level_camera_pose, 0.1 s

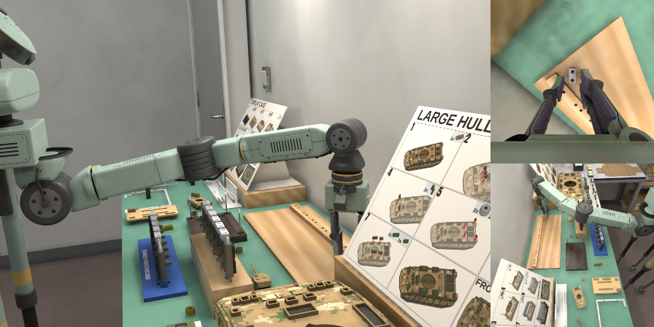R 197 414 946, 0 100 0, -92 0 38, 28. Base. Camera 1275, -1 22 98, 100 6 0
R549603486500600500408500538028 B500500500

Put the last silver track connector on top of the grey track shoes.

R549605486500600500407500538028
